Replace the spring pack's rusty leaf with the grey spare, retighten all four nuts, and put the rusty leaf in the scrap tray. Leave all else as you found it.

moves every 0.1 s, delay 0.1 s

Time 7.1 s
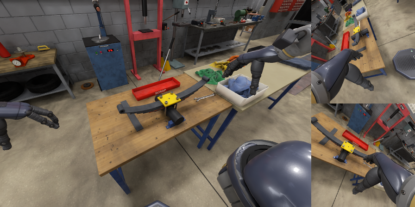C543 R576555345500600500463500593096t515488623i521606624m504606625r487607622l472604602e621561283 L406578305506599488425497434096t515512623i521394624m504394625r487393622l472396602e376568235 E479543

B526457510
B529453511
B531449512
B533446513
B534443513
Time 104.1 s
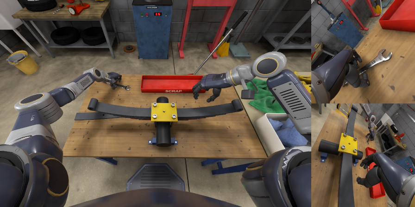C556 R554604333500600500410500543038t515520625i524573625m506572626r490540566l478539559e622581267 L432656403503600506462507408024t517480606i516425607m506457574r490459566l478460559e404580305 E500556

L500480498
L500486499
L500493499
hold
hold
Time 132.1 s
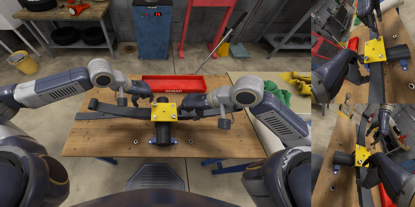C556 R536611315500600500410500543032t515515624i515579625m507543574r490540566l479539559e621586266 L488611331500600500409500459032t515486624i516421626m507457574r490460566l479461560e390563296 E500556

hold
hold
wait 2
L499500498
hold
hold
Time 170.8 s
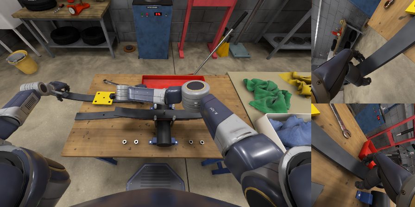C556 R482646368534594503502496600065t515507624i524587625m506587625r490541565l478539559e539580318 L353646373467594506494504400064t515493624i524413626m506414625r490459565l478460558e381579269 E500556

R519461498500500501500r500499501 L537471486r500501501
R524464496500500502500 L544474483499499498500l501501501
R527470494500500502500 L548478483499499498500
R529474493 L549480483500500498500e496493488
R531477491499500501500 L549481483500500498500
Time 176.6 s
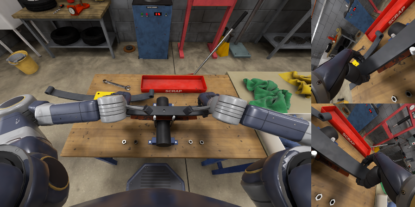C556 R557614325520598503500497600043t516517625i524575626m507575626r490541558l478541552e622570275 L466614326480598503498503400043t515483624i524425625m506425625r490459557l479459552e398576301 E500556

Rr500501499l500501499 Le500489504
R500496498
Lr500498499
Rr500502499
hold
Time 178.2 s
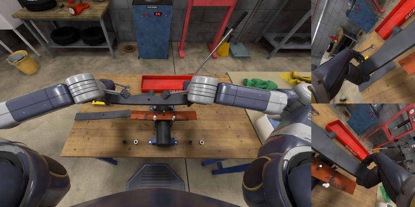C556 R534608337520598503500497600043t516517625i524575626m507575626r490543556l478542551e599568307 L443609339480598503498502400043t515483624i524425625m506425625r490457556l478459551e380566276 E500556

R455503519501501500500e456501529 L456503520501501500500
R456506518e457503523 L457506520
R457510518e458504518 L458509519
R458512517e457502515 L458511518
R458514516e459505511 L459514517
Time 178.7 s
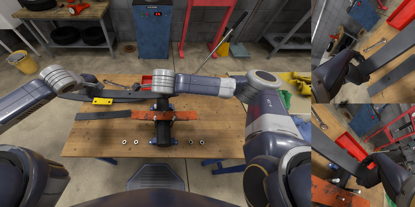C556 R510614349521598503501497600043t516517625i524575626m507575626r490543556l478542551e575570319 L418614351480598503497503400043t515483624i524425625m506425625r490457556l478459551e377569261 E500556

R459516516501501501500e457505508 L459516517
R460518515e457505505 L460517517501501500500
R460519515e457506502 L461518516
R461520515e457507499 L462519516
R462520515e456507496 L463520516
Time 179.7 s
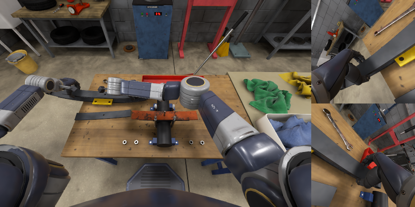C557 R467640366521598502503497600043t516517625i524575626m507575626r490543556l478542551e530578315 L376641369480598504495503400043t515483624i524425625m507425625r490457556l478459551e380578264 E500556

R490512504e477504490 L490511504
R496508503e484503493 L496508501
R499505500e490503495 L499504499
R501500499e494501497 L502500498
R501497498500500500500e494500497 L502496498500500500500
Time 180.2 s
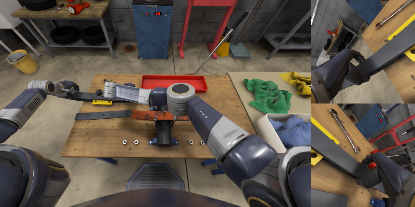C557 R462648368520598503503497600043t516517624i524575626m507575626r490543556l478542551e524580312 L371648372480598504495503400042t515483624i524425625m507425626r490457556l478459551e382581267 E500556

Re495500498
hold
L502496498
hold
R502500498t500520496i499490498m499489497 L502500498t501480496i499510498m500510497
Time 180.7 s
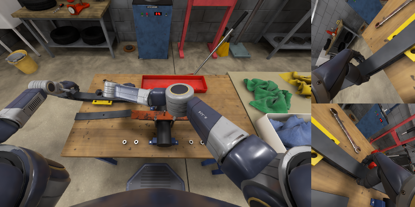C557 R462648368521598502503497600043t516518624i524575626m507575626r490543556l478542551e523580312 L371648372480598504495503400042t515483624i524425625m506425626r490457556l478459551e382581267 E500556

Rt500507499i500497499m500496499 Lt500493499i500503499m500504499
Rt500499500i500501500m500501500 Lt500501500i500499500m500499500
R502500498t500498500i500502500m500502500 Lt500503500i500498500m500498500
Rt500497500i500503500m500503500 L501499498t500503500i500497500m500497500
Rt500496500i500504500m500504500 Lt500504500i500496500m500496500
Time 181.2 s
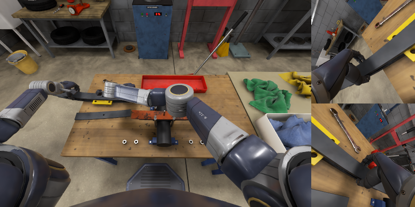C556 R461648369521598502503497600048t516515624i524578626m507578626r490543556l478542551e522580312 L371648373480598504495503400048t515485624i524422625m507422626r490457556l478459551e382582268 E500556

Rt500490500i500510500m500510500r500498504l501498502 Lt500509500i500490500m500491500r500502504l500501502
Rt500492500i500508500m500508499l501497503 Li500493500r500501504l500502505
Rr500498507l500499504 Lt500505500r500502507l500501504
Rt500499500i500501499m500501499r500500504l500499503
R502496498r500500503l500500502 L502497499i499500500r500500503l501500502
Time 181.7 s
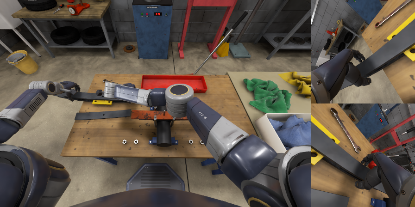C556 R461649369521598502503497600066t515507624i524587626m507587625r490541562l478540555e522580312 L370649373480598504495503400065t515493624i524414625m507413626r490459563l478460556e382582268 E500556

R505486497r500500502l500500502 L505488497r500500502
R510474495500500501500 L511479494r500500502l500500502
R520466490500500502500r500500502l500500502e532488516 L524476490500500499500l500500502
R531462486500500502500r500500502e543486518 L536477486500500498500r500500502
R538463483500500502500i500499500l501500502e547488515 L543481483500499497500
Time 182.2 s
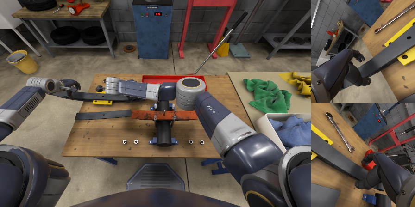C556 R470635365518598503503496600066t515507625i524587625m507587625r490541565l478539558e537575319 L380639369481598504495504400065t515493624i523414625m507413626r490459565l478460558e380578263 E500556

R540465481499499502500r500499501e548492510 L546485482499499497500l500500501
R541467480499499502500e547492506 L547486481499500497500
R541469480499500502500l500500501e545491503 L548486481500500497500l501501501
R542471480499500503500e546493499 L548487481500499497500
R543474479499500503500e547496495 L549487480499499497500
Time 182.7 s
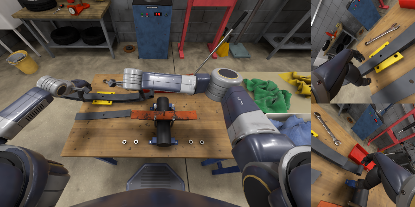C556 R491617355513599503502497600065t515507625i524586625m507587625r490540566l479539559e563571322 L406632359487599504497504400065t515493624i523414625m507413626r490459566l479461560e379579259 E500556

R544479479499500502500e545496492 L550487480499500497500
R544484479499500502500e546499488 L550488480499500497500
R544489479499500502500e546502484 L550488480499500497500
R544494479499499502500e546504479 L549487480499500497500
R543498480499499503500e545505474 L549488479499499497500
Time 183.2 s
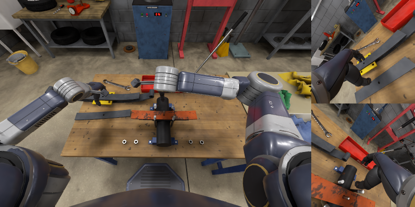C556 R515610344508600502502497600065t515507625i524586625m507587625r490540566l479539560e589571314 L433625348492600503498502400065t515493624i523414625m507413626r490459566l479461560e380581265 E500556

R542501481500500503500e545507469 L549488478500499497500
R542505480500500502500e545509463 L549488477500500497500
R541507480499500502500e542508458 L548489476499500497500
R540509479499500502500e541509451 L547490474499500498500
R539511478500499502500e537509443 L545491473500500498500
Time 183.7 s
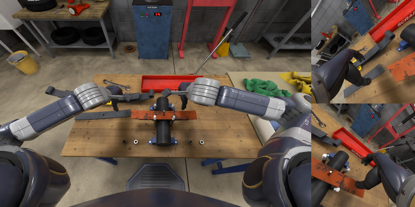C556 R537613333503600502501498600065t515507625i524586625m507587625r490540566l479539560e612576292 L460619335497600502499502400065t515493624i523414625m507413626r490459566l479461560e388585282 E500556

R534514479500499502500e530508442 L540496475500500498500
R528516482499500502500e521507447 L532501478499500498500
R516511489e511504468 L518502487
R505504496 L506501495
hold
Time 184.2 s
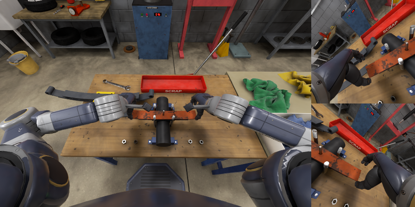C556 R549619326500600501501499600065t515507625i524586625m507587625r490540566l479539560e622579271 L473619327500600502499502400065t515493624i523414625m507413626r490459566l479461560e397588294 E500556

L499500500
R500499499
hold
hold
hold
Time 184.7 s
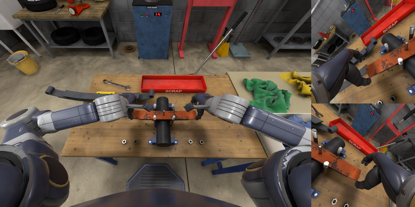C556 R549619326500600501501499600065t515507625i524586625m507587625r490540566l479539560e622579270 L474619327500600501499501400065t515493624i523414625m507413626r490459566l479461560e397588294 E500556

R499510499 L500510499
R499520499 L500520499
R500519499 L499519499
R500513499501500500500 L500513498
R500510499 L500510499e498501497
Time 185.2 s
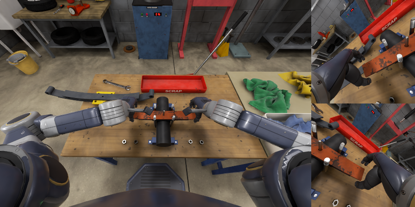C556 R549627326500600502501498600065t515507625i524586625m507587625r490540566l479539560e622583267 L474626326500600501499501400065t515493624i523414625m507413626r490459566l479461560e397591290 E500556

R500508499 L499508499e498500498
R500504499 L499505499e499500498
L500501499
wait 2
Rt500505500i500494500m499495500 Lt500495500i500505500m500505500
hold
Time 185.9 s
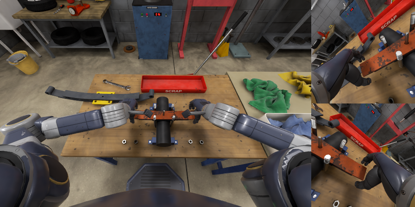C556 R549629326500600502501498600065t515507625i524586625m507587625r490540566l479539560e622584266 L474629326500600501499501400065t515493624i523414625m507413626r490459566l479461560e396591290 E500556

Ri500494500m500495500 Lt500495500i500505500m500505500
Rt499504500i500495500m500495500 Lt500495500i500505500m500506499
R500500499t499504500i500495500m500495500 Lt500496500i500505500m500506499
Ri500495500m500495500 Lt500496500i500505500m500505500
Rt500504500i500496500m500495500 Lt500496500i500505500m500505500
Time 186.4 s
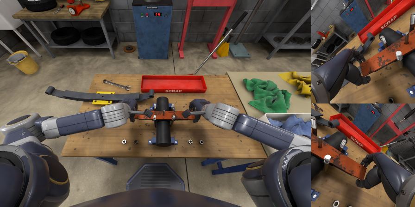C556 R549629326500600502501498600049t515514625i524577625m506578625r490540566l479539560e622584266 L474629326500600501499501400049t515486624i523422625m507422625r490459566l479461560e396591290 E500556

Rt500504500i499501500m500495500 Lt500496500i501500500m499500500
Rt501500500i499500500m500499500 Lt500499500i500501500m500501500
Rt501510499i499495500m500496499r500500499l500500499 Lt501489499i500505499m500505499r500500498l500500499
Rt502521496i499489499m500490497r500500497l500500497 Lt501479496i499512498m500511497r500500497l500500497
Rt502529493i499485498m500486496l501500497 Lt502472493i499515497m499515496
R499496499i499486497r500500497 L500497499r500500497l501500497
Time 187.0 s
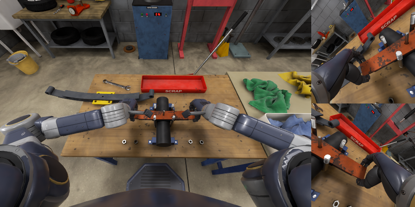C556 R549629326500600502501498600044t515517624i523576625m506576625r490540564l478539558e622584266 L474629326500600501499501400043t515483624i524424625m507424625r490460564l479461558e396591290 E500556

R499491499t502529492i499484496m499484495r500500497l501501498 L500491499t502472493i498516497m499516496r500500497l501499497
R500485499l500500498 L500484499
R500480499r500500497l500500498e502489508 L500480499r500500497l500500498
R499476498i498485497r500500497l500500498 L500477499t503471492m500514495r500500497l500500498
R500476498 L500476499
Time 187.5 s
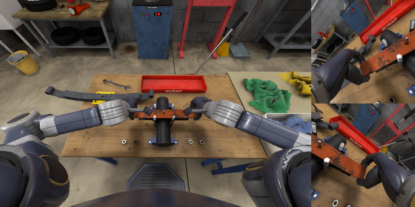C556 R549622326500600502501498600043t515517624i524575625m506575625r491540560l479540555e622580269 L474622326500600501499501400042t515483625i523425625m506425626r490460560l479461554e397589293 E500556

R501478503r499501498l500501498 L500477503r500499497l500499498e503490511
R502479509 L501478509e504489512
R505484520 L505485520e507490514
R509494534t502530492i499485497m500486496r500501499l500501498 L509495534e510493514
R511504544 L511503544r499499499l500499499e513496514
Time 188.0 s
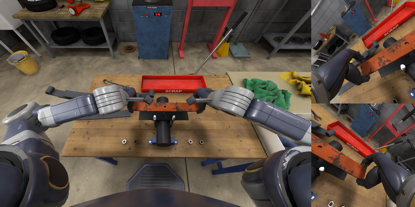C556 R551613333500600502501498600043t515517624i523574625m506574625r490541558l479541552e622575274 L476613333500600501499501400042t515483624i523426625m506425625r490459557l479460552e401585300 E500556

R513509548 L512509548e514497514
R513513549r500501499 L513513548e515499514
R513515548 L513515548e518500514
R513517547 L513517548e520500514
R513518547 L513518547e522500514
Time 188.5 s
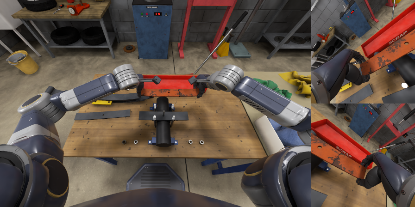C556 R558620360500600501501499600043t515517624i524575625m506575625r490542556l478542551e618577282 L483620360500600500499500400042t515483624i523425625m506425625r490458556l478459551e410584307 E500556

R513519547 L513518547e524500514
R513519546 L513519547e527500514
R513519546 L512519546e529499514
R512519545 L512519545e533498514
R511518541 L511518541e534498512
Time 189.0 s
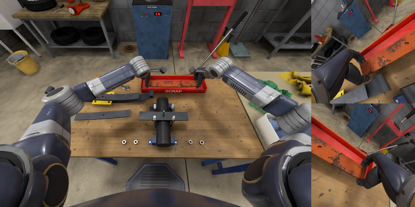C556 R566632386500600501501499600043t515517624i524575625m506575625r490542556l478542551e609579294 L490632386500600500499500400042t515483624i523425625m506425625r490458556l478459551e426583315 E500556

R510517534 L509516535e532498509
R507514524 L506514525e527499506
R503511514 L503511514e518500503
R501507506 L501507506e511501501
R500502501 L500502501e506501501
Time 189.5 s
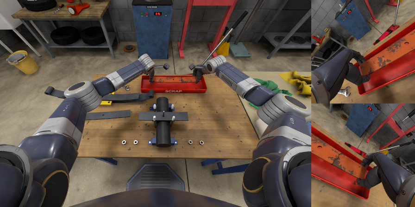C557 R570641401500600501501499600043t515517624i524575625m506575625r490542556l478542551e601581301 L494641401500600501499501400042t515483624i523425625m506425625r490458556l478459551e438583317 E500556

L499499499501499500500e503500500
Le503500500
hold
hold
hold
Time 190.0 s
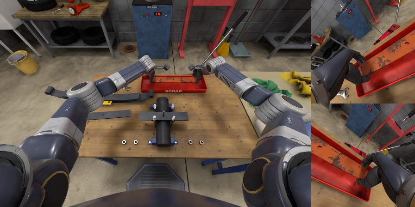C557 R570642401500600502501498600043t515517624i524575625m506575625r490542556l478542551e601581301 L494642402500600501500501400042t515483624i523426625m506425625r490458556l478459551e438583318 E500556

hold
R499497497 L498496498
hold
R499497497
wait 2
R499502497 L498503497
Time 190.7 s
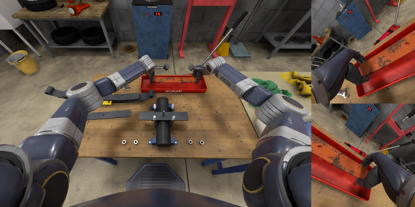C557 R570641401500600502501498600043t515517624i524575625m506575625r490542556l478542551e601581301 L494641402500600501499501400042t515483624i523426625m507425625r490458556l478459551e438583318 E500556

R498507496 L498508496
R499512496 L499512496
R499514497 L499514497
R499514498 L499515498
R499514498 L499514499
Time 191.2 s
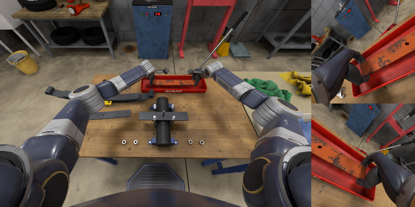C557 R569649400500600502501498600043t515517624i524575625m506575625r490542556l478542551e599585300 L494649401500600501500501400042t515483624i523426625m507425625r490458556l478459551e439587316 E500556

R500512498 L499513498
R499510498 L499510498
R499505498 L499504498
L499500498
hold
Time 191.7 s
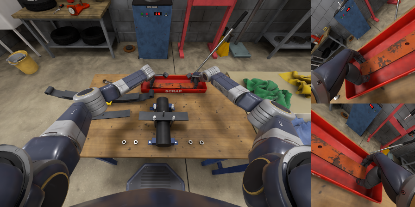C557 R570655400500600502501498600043t515517624i524575625m506575625r490542556l478542551e598587300 L494655401500600501499501400042t515483624i523426625m507425625r490458556l478459551e441589315 E500556

hold
R499497499
hold
R499498498t501523496i499488498m499489497r500501500 L499499499t501477495i499511498m500510497r500499499
R499499498t500508499i500496499m500496499 Lt500492499i500504499m500504499r500499500
Rt500499500i500501500m500501500r500499500 L499499498t500501500i500499500m500499500r500501500
Rt500498500i500502500m500502500r500499500 Lt500502500i500498500m500498500r500501500
